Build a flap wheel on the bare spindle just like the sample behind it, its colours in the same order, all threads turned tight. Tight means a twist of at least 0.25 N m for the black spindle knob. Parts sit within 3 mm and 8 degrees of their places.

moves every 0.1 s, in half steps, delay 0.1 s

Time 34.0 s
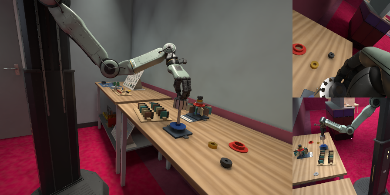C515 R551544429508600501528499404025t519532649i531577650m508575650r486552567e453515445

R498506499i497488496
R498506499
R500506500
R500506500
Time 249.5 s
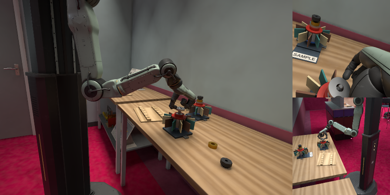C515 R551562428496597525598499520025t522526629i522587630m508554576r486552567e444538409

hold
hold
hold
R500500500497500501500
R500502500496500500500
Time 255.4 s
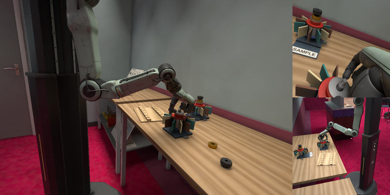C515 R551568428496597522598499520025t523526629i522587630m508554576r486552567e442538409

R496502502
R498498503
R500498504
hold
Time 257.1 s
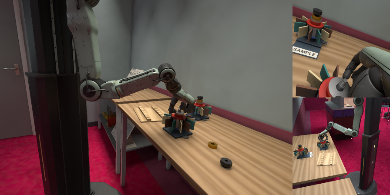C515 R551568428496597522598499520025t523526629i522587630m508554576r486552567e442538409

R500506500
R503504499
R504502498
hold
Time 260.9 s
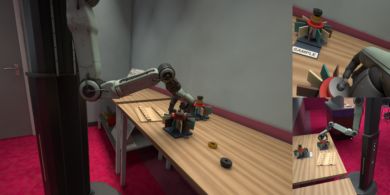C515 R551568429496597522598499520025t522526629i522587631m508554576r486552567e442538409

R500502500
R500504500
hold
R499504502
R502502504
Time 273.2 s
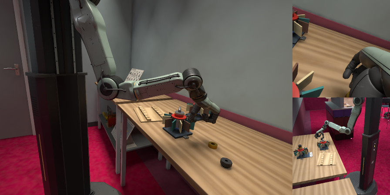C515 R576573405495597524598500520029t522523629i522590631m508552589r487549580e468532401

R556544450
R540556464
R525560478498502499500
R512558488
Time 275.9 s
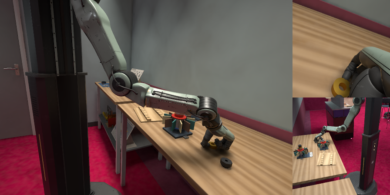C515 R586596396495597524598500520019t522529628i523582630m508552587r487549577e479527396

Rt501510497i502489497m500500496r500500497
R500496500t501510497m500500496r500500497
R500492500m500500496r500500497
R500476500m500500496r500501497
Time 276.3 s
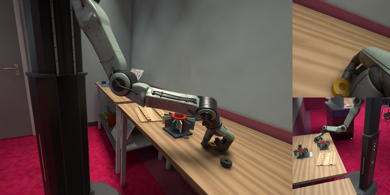C515 R587596396496597524598500520018t522529629i523582631m508552582r487549573e479527396

R499456502m500500496r500501497
R495430504
R489414510500498500500m500501497r500501497
R479412520500496500500
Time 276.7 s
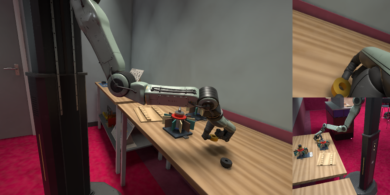C515 R585582397496597523598499520019t522529629i523582631m508552578r487550570e476528397

R470418531500494500500
R454434545502492501500m500501499r500501499
R444448555502492501500
R436460560501490503500
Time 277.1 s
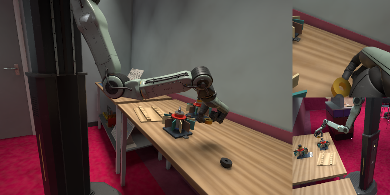C515 R576566406496597523597498525019t522529629i523582631m508553576r486551568e469532401

R434464563501490503500
R434466563502490501500
R435468561502490501500
R439472559502490504500
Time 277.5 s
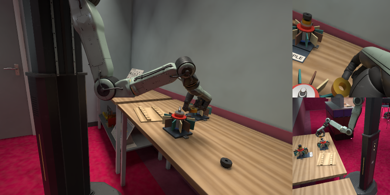C515 R561559420494597522595498531019t522529629i523582631m508554576r486551568e458535406

R444476555502490504500
R456490542502492501500
R473504526
R488506512
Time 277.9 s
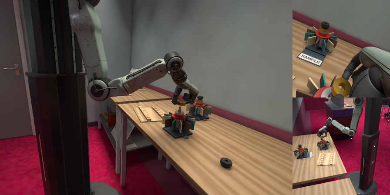C515 R551556429493597522593499536019t522529629i523582631m508554576r486551568e451537408

R498502503501498503500
hold
hold
hold
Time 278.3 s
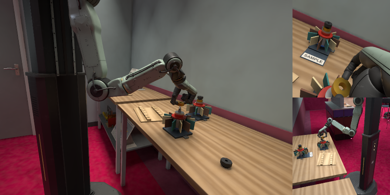C515 R551557429491597522593500537019t522529629i523582631m508554576r486551568e451537408

R500502500
R501508498
R501510498
R500510500
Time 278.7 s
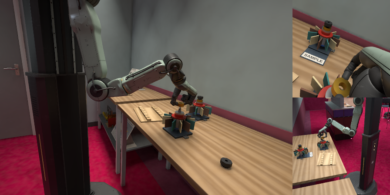C515 R551558429491597523593500537019t522529629i523582631m508554576r486551568e451537408

R500508500501500498500
R500508500
R500510500
R500510500
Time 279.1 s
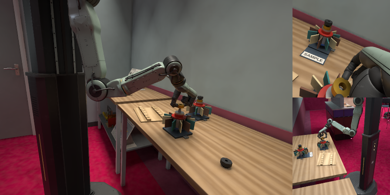C515 R551560429492597523593499537019t522529629i523582631m508554576r486551568e450537408

R500510500
R500510500
R499510502
R499508502
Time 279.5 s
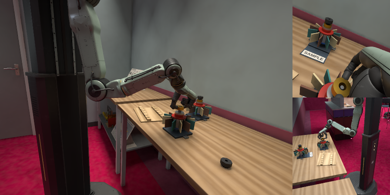C515 R551563429492597523593499537019t522529629i523582631m508554576r486551568e449537408

R500508500
R500512500
R500512500
R500510500
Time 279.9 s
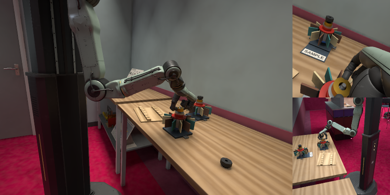C515 R551565429492597523593499537019t522529629i523582631m508554576r486551568e448537408

R500508500
R500508500
hold
R500500500
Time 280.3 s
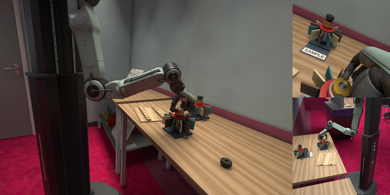C515 R551567429492597523593499537019t522529629i523582631m508554576r486551568e448537408

hold
hold
Rt502509497i501489495
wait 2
Ri502490496
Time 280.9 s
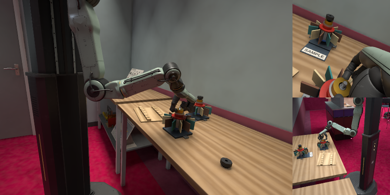C515 R551567429492597523593499537019t524529629i523582630m508554576r486551568e448537408

Rt500504499i501495499
Rt499500500i500500501
Rt500499500i500501500
Rt500499500
Rt500499499i500501499
Rt500498500i500501500
Rt499493501i499506500m500499502r500499502
Rt498493502i499507500m500499507r500498506
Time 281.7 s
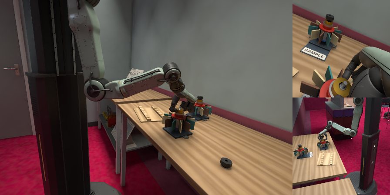C515 R551567429492597523593499537024t523526629i523585631m508554576r486551568e448537408

Rt499497500i499504500r500499506
Rm500500507r500499507
R502488497m500500507r500499506
R503470490t500501499
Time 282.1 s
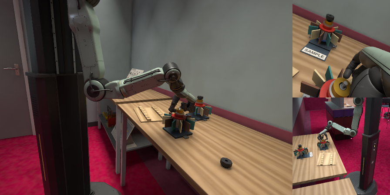C515 R551566429492597523593499537030t522522629i522590631m508552584r487549576e448537408

R515476467497498501500m500500504
R531496441494494499500r500500501
R540516426492492498500
R542526418490492497500
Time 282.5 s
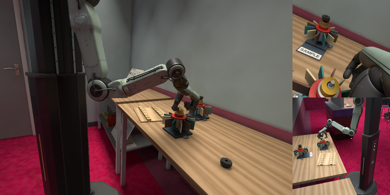C515 R556563420492598520592499540030t522522629i522590631m508552590r487549579e456536405

R542530418491492495500
R541530420491494495500
R541530420491494495500
R541532420491492495500
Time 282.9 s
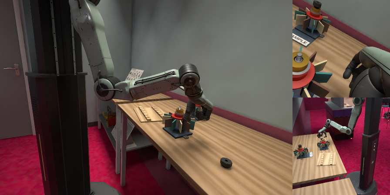C515 R565570401494599514589499545030t522522629i522590631m508552590r487549579e465533399

R541532420489494496500
R541532420489494496500
R540532421491494495500
R539530423491494495500
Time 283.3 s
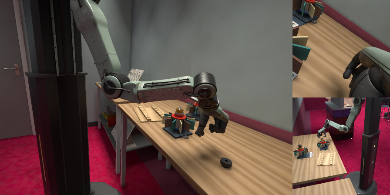C515 R575578383496600507586499550030t522522629i522590631m508552590r487549579e476527391

R537530427491494495500
R535532434491494495500
R527532451493496496500
R517526468496498495500
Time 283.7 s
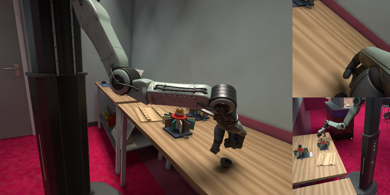C515 R583585367499600502584500554030t522522629i522590631m508552590r487549579e485520383

R507516485
hold
R500500500498500499500
hold
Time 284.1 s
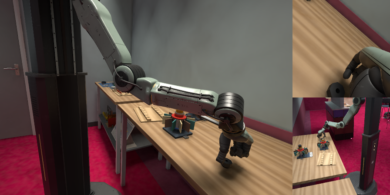C515 R585588364501600501584499555030t522522629i522590631m508552590r487549579e486519382

hold
R500512500
R500526500500502500500
R500530500
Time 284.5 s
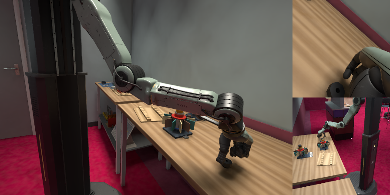C515 R585590364501600501584499555030t522522629i522590631m508552590r487549579e487519382

R500526500
R500516500
hold
hold
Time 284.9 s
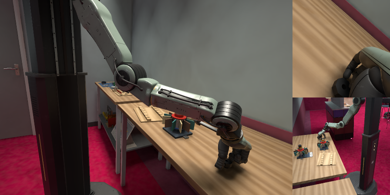C515 R585595364501600501584499554030t522522629i522590631m508552590r487549579e488518382

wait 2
Rt500502500i500498499
Rt500505500i500495499
hold
Rt500504500i500495500
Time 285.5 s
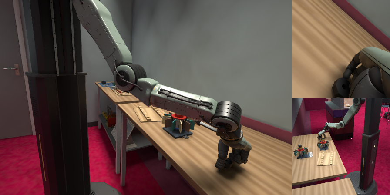C515 R585595364501600501584499554025t522526629i522587630m508552590r487549579e487519382

Rt500503500i500495500
Rt500503500i500499500
Rt500500499i500499499m500500499
Rt501503499i501496499m500500497r500500497
Rt501505498i501493498m500499496
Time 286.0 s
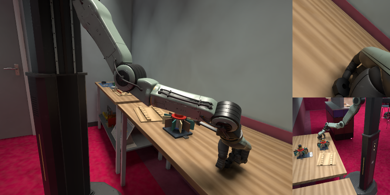C515 R585595364501600501584499554021t522528629i523584630m508552589r487549579e487519382

Rm500500496r500500496
Rt500507498i501493498m500500496r500500497
R500498500m500500496r500500497
R499492502m500500496r500500497
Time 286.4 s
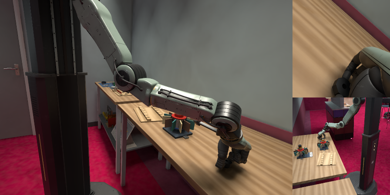C515 R585595364501600501584499554019t522529628i523583630m508552584r487549575e487519382

R496476507499498502500i501492498m500500496r500501497
R490460520499492502500
R478450545500484500500m500500496r500501497
R467448567500478500500
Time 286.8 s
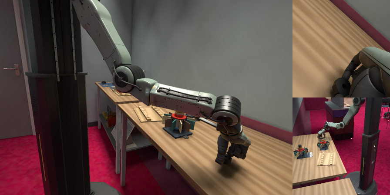C515 R583588367501600500582499558019t522529628i523583630m508552579r487550571e484522385

R462452580502476501500m500501498r500501497
R461454581502474501500
R461456581502472501500
R461456581503472502500
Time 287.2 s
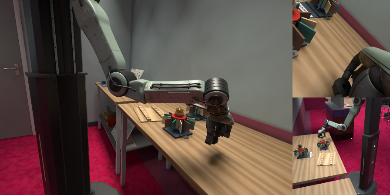C515 R574577384502600499569499572020t522529628i523583631m508553576r487551568e477527393

R458456582502472504500
R458454582501472503500
R460454583502472501500
R461456581503472502500
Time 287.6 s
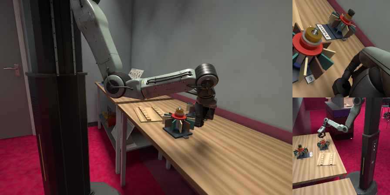C515 R565567402501600500552500585020t522529628i523583631m508553576r487551568e473530399

R461458581502472504500
R463458578501474503500
R463462573502476501500
R467472567503478502500
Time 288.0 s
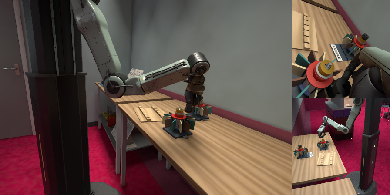C515 R556558420501600500534500594020t522529628i523583631m508553576r487551568e471531404

R475486550502482504500
R486498531501488503500
R493502515
hold
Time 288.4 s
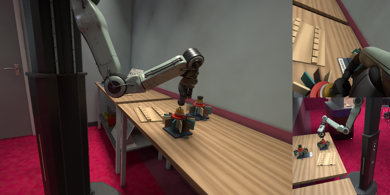C515 R552555429500600500523500597020t522529628i523583631m508553576r487551568e471531406

hold
hold
R502502501503500499500
R502506501
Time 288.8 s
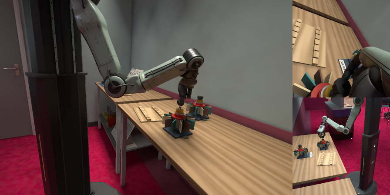C515 R551555430500600501523499597020t522529628i523583631m508553576r487551568e471531406

R500508500
R501508498
R501510498501500498500
R500510500
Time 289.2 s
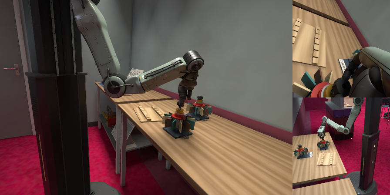C515 R552557429501600502523498597020t522529628i523583631m508553576r487551568e470532406

R498508499
R500508500
R500510500
R500510500
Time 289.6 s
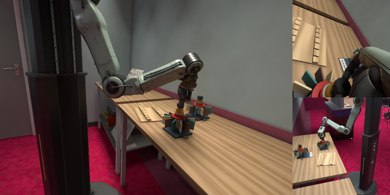C515 R552560429501600502523498597020t523529628i523583631m508553576r487551568e469532406

hold
R500500500
hold
hold
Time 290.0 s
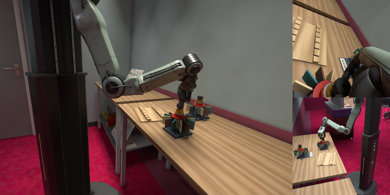C515 R552560429501600502523498597020t523529628i523583630m508553576r487551568e469532406

hold
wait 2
R500500500499536502500
R500500500501574503500
R500500500502584501500
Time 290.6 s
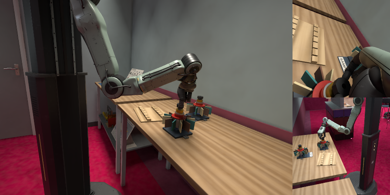C515 R552560429500600502541498591020t523529628i523583630m508553576r487551568e462534407

R500500500500580500500
R500500500500572500500
R500500500498544499500
hold
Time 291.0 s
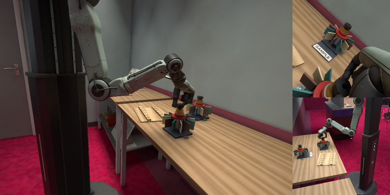C515 R551560429500600503584498555020t522529629i523583630m508553576r487551568e449537409

hold
Rt500505499i501494497m500501499r500501500
Rt500502499i500498499m500501500
Rt500499500i500501500m500499500r500499500
Rm500499501r500499500
Rt500499500
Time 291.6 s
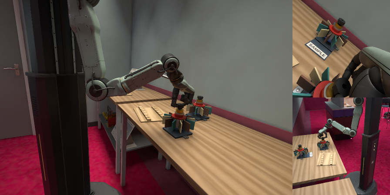C515 R551560429501600502585498553022t522528629i523584630m508553577r487551568e449537409

Rt500499500i500501500
Rt500497500i500503500
Rt500496500i499504500
Rt500496500
Rt500499500m500499504r500499504
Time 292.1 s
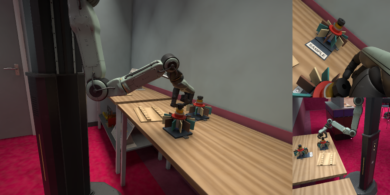C515 R551560429501600502585499553028t522524629i522588631m508553577r487551568e449537409

R500500500500494500500t500501500m500500507r500499506
R502500501500468500500m500499508r500499507
R502502501500440500500m500500507r500499507
R503502499501426498500m500500505r500499505
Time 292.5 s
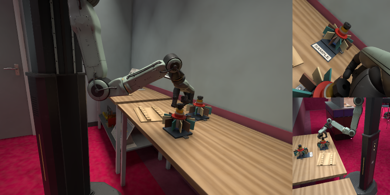C515 R551560429501600501570498572026t522524629i522588631m508552586r487549576e455536408

R502500501501418498500m500501503r500500504
R499500502500420500500m500501502r500500502
R486502496499450502500
R474504489499482502500
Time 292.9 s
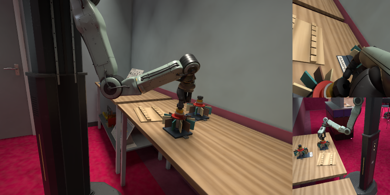C515 R550560429501600502524498597027t522524629i522588631m508553589r487549580e467533406

R474502485
R486498485
R504500493i500498499
R521502501i501496499
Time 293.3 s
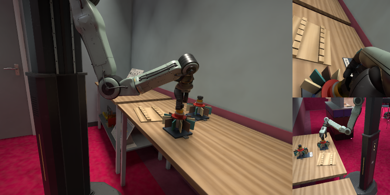C515 R547561427501600502522498597028t522524629i522591631m508553589r487548580e466533405

R531502500
R532500493i500495499
R528500484
R523500486i500494499
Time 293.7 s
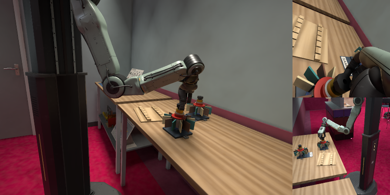C515 R553561426500600501522499598028t522524629i522590630m508553589r487548580e471531405

R519500516
R513500548
R498498538i499500500
R482500510i499502501
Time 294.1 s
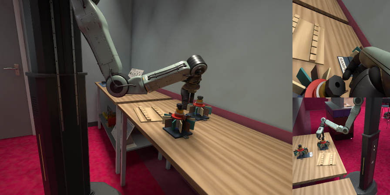C515 R556561432500600501523499597027t520523630i522585630m508553589r487548580e473531406

R472500504i500503501
R467500508t505502499i500502500
R470502519
R475502522t505503498
